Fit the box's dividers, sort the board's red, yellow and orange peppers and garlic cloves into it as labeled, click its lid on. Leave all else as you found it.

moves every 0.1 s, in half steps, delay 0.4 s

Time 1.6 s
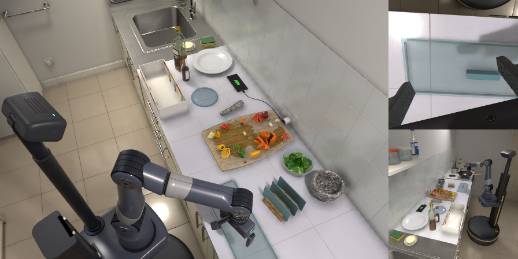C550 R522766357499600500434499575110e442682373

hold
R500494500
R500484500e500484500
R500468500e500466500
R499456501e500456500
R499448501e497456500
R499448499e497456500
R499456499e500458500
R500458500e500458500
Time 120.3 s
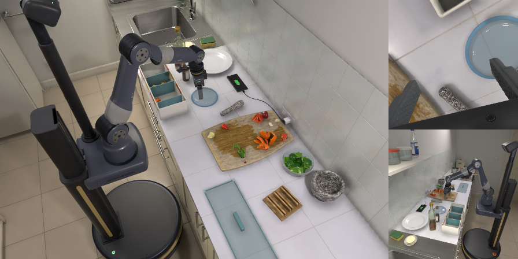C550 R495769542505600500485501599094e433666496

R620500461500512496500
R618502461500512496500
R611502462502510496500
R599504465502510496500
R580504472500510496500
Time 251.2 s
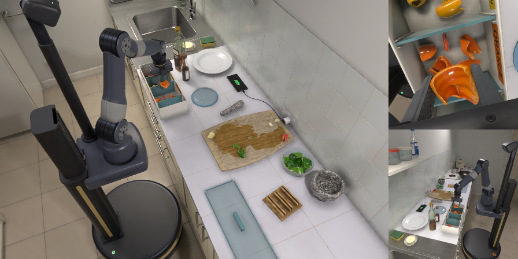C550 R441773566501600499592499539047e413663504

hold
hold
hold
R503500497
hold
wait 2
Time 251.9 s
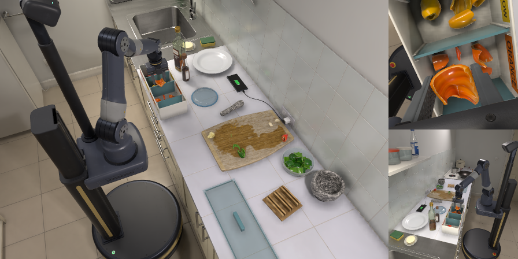C550 R438773568500600500593500537047e412663504

R501518498
R501540498
R500564500
R499576502
R499572502
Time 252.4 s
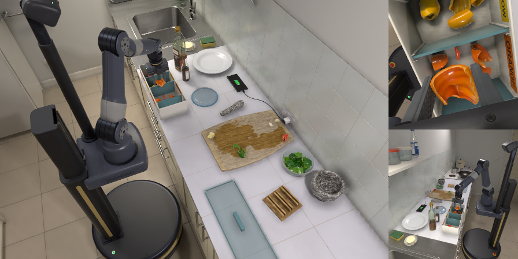C550 R438773568500600500593500537047e412663504

R497562503
R497550503
R499538502
R501520498
R499506497500500500506
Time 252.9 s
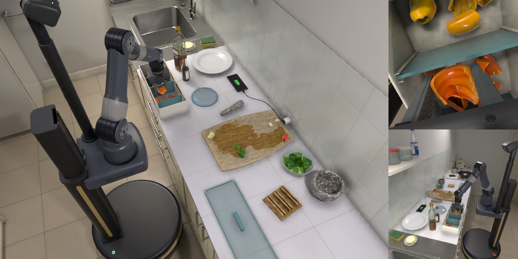C550 R438791569500600500593500537047e416671515

R499500497500500500506
hold
R501500498502500501506
R501498498502500501506
R501498498500500500506
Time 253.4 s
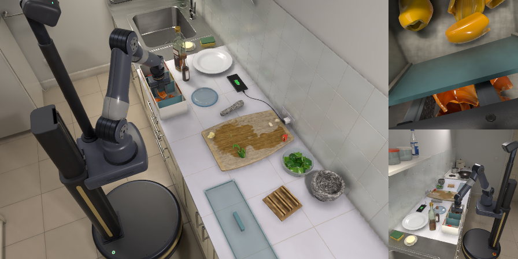C550 R438798569500600500593500537044e418673519

R501498498500500500506
R499498497500500500506
R499498497500500500506
R499498497500500500506
R499498497500500500506
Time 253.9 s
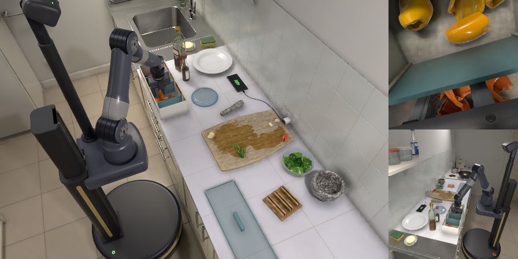C550 R438798569500600500593500537036e418673519

R499498497500500500506
R501500498500500500506
R501500498500500500506
R501498498500500500506
R499498497500500500506
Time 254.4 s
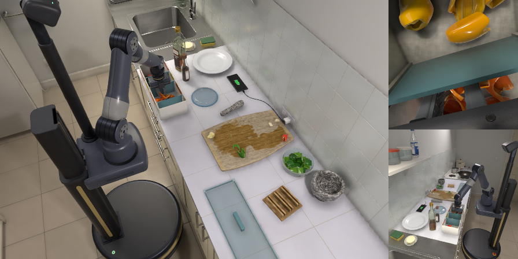C550 R438798569500600500593500537024e418673518

R499498497500500500506
R499500497500500500506
R501498498500500500506
R501498498500500500506
R501498498502500501506
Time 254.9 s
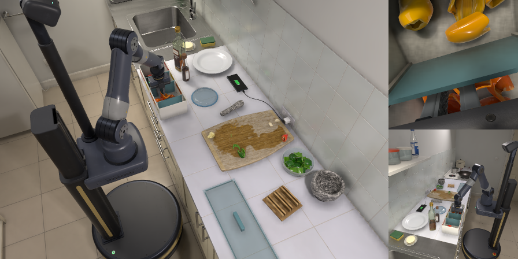C550 R438798569500600500593500537016e418673518

R499500497502500501506
R499500497500500500512
hold
hold
hold
